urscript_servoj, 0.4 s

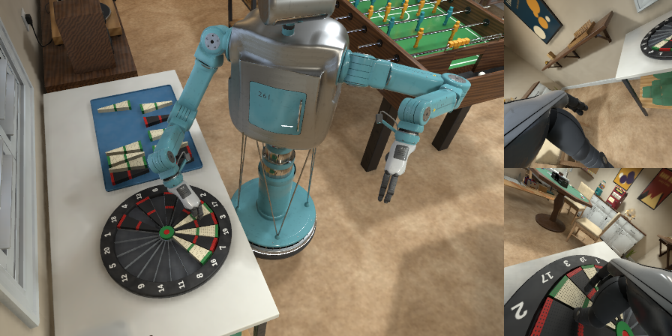R joints 31 19 -17 89 53 -81 -37, 498 -163 48, -10 6 -99, 54 84 -1, 21, tips 15 22 124, 16 71 125, 7 45 63. L joints -52 70 72 140 72 -73 33, 353 399 271, 0 0 -100, -100 0 0, 96, tips 15 12 123, 21 -106 124, 4 -106 125. Torso joints 303. Base. Camera 1184 243 1149, -64 -20 -74, -32 95 3
servoj([0.5400, 0.3397, -0.2898, 1.5485, 0.9253, -1.4191, -0.6513]) # right
rq_move(198) # right
set_thumb([0.015, 0.022, 0.124]) # right
set_index([0.016, 0.071, 0.125]) # right
set_middle([0.007, 0.045, 0.063]) # right
servoj([-0.9128, 1.2271, 1.2580, 2.4449, 1.2634, -1.2728, 0.5704]) # left
rq_move(0) # left
set_thumb([0.015, 0.012, 0.123]) # left
set_index([0.021, -0.106, 0.124]) # left
set_middle([0.004, -0.106, 0.125]) # left
set_torso([0.303])
set_base([0.000, 0.000, 0.0000])

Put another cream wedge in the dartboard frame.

servoj([0.4435, 0.4689, -0.1803, 1.7400, 1.0045, -1.4890, -0.5999]) # right
rq_move(197) # right
set_index([0.016, 0.072, 0.125]) # right
set_middle([0.007, 0.043, 0.071]) # right
set_base([0.000, 0.000, 0.0001])
